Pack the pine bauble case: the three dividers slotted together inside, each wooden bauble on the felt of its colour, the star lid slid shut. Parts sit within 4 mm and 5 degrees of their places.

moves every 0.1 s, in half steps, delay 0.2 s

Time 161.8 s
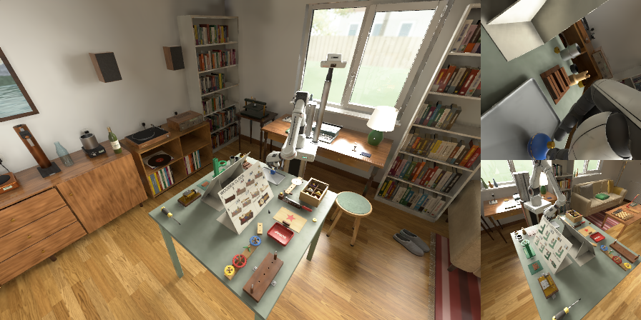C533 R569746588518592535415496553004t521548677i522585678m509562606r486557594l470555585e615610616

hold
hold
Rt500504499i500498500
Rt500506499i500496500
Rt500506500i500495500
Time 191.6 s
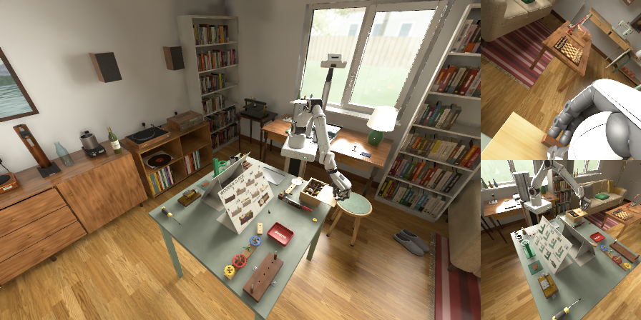C533 R666738497498600497575500434010t522551677i534582678m509582677r486561579l469559572e635617603

R482496516m500498499
R479498519t500507498r500500501l501500501
R477500520501500502500t500505499i499497500m500499500l500500501
R477500520t500502500i500499500r499500500
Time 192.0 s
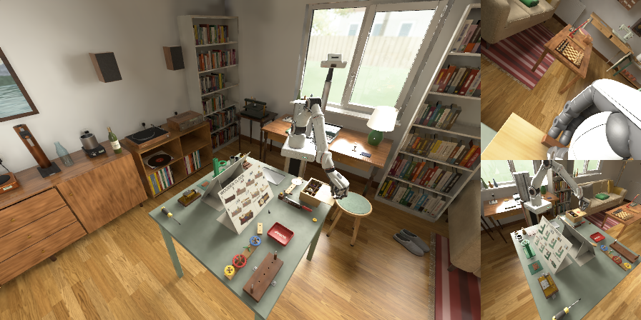C533 R663738500498600497576499435010t522550677i534581678m509583677r486561580l469559572e633615605

R478498521t500499500i500501500m500501500r500500499l500500499
R479496519501500502500t500499500
R480498517t500498500i500502500m500502500
R480498520t500498500i500503500m500503500
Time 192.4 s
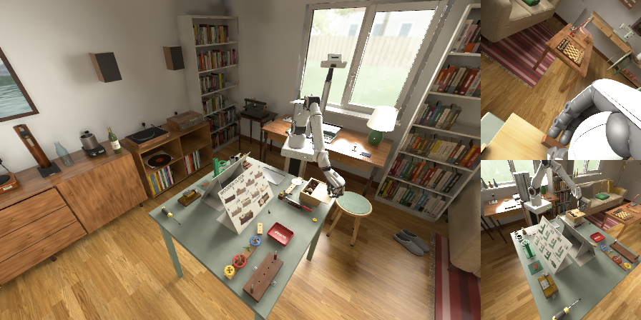C533 R658738504497600497576500435013t521549677i534583679m509584678r486560580l468559572e631614607

R475498523t500498500
R470498527
R468498528
R471498526503500501500
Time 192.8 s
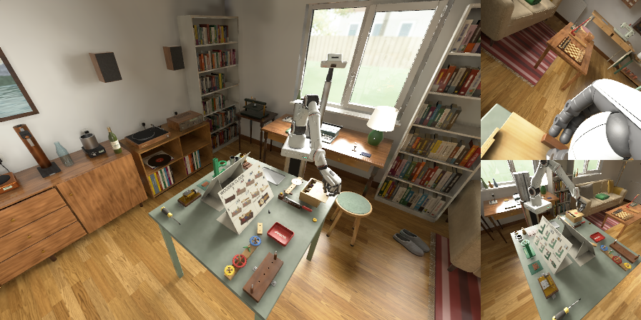C533 R652738509497600497576501435018t521547677i534586679m509587678r486560580l468559572e629612610

R476498522
R482498516
R489498512
hold
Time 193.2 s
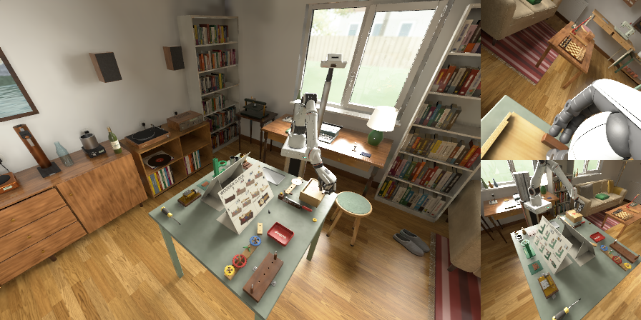C533 R647738512497600498576501435019t521547677i534586679m509587678r486560580l468559572e628610612

R498498504
hold
hold
R499488503i500501500m500499500r500500501l501499502
R499476503r500498506l501498505
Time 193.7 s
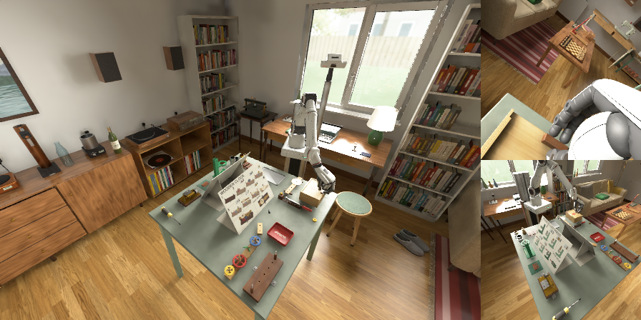C533 R647738513497600499576502435019t521547677i534586679m509587678r486560580l468559572e627610613

R500466504497500499500m499500500r500498505l501498504
R500464507496500500500m500501500r500498509l501498507
R498462518492500498500l500499505
R496462531488500496500t500498499i500501499m500502500r500499506l500500504
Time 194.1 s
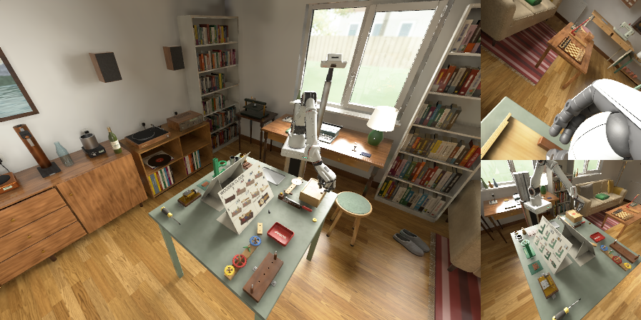C533 R647732513497600497576501435019t521547677i534587679m509586678r486558586l469557578e628608617

R494460542483500496500t500492499i500507499m500507500l501500502
R493458548479498497500t500487500i500512500m500512500r500500503l501500502
R493458552479498497500t500487500i500513500m500513500l501500502
R491460553483500496500l500500502
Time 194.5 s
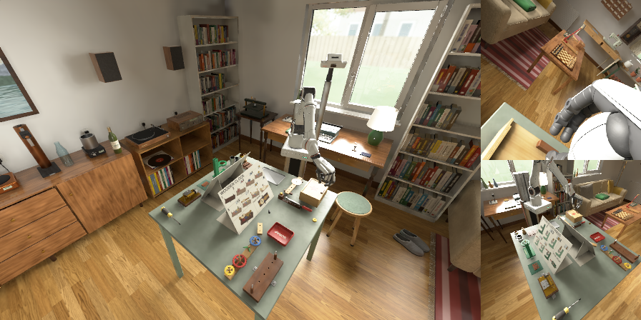C533 R646724520499599484576490436033t521539676i534594678m509594678r486557593l470556582e628602631

R493460552485500495500t500496500l500499501
R494460549488500496500
R494462547489500498500
R494466539492498498500
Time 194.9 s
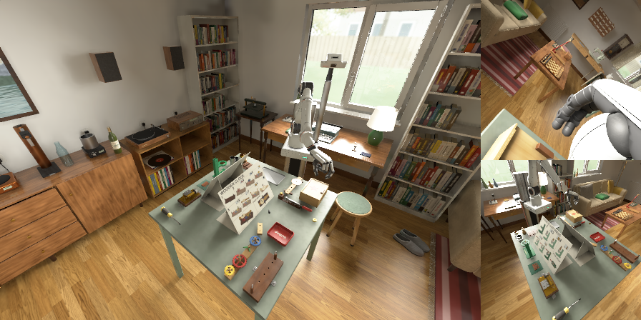C533 R645715531502596471576480438050t521531676i534602678m509602678r486557594l469555584e630598648

R496470534494498499500
R497472528496500498500
R498478523497500499500
R498482518497500499500
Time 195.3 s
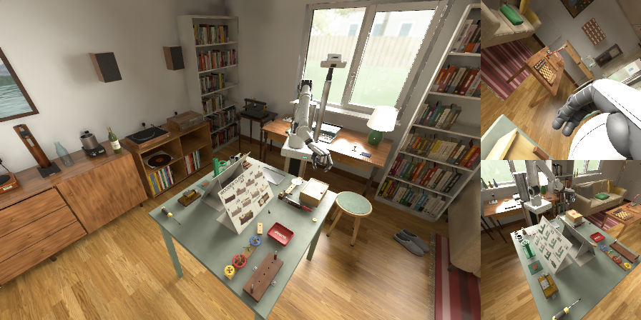C533 R644708538503594465576475440050t521531676i534602678m509602678r486557594l469555584e632597660

R498492511
R498500508
hold
hold
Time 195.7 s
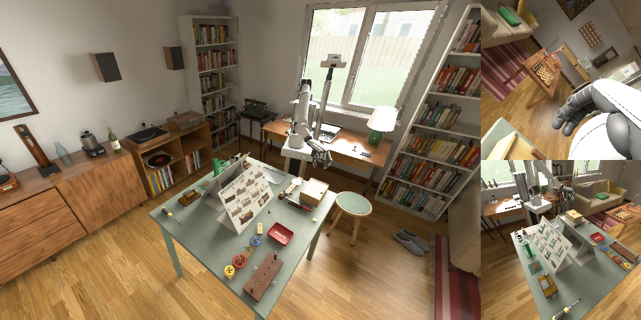C533 R644706541503593463576474440050t521531676i534602678m509602678r486557594l469555584e633597665

hold
hold
hold
R500500500
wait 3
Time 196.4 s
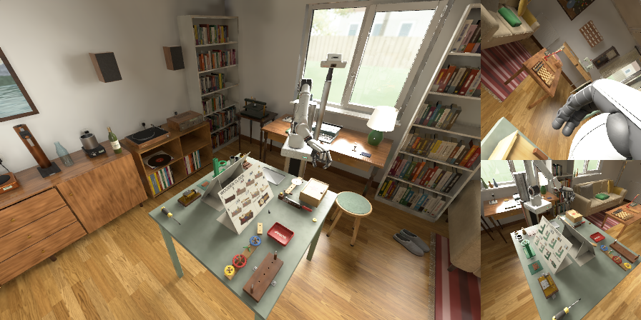C533 R644706541503593464576474440050t521531676i534602678m509602678r486557594l469555584e633597664

hold
hold
hold
hold
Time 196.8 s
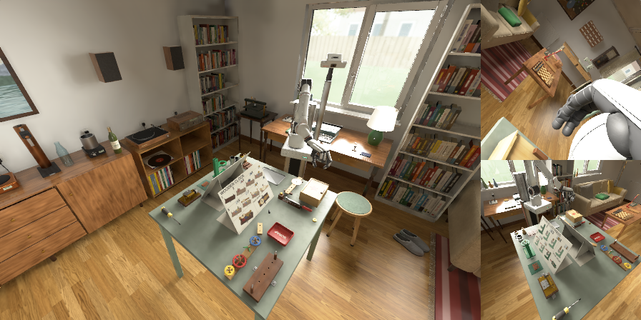C533 R644706541503593464576474440050t521531676i534602678m509602678r486557594l469555584e633597664

hold
hold
hold
hold
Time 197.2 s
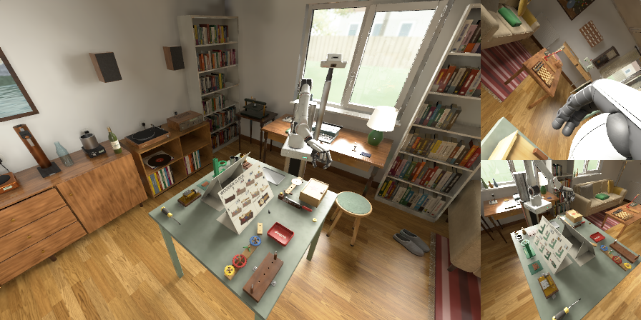C533 R644706541503593464576474440050t521531676i534602678m509602678r486557594l469555584e633597664

done
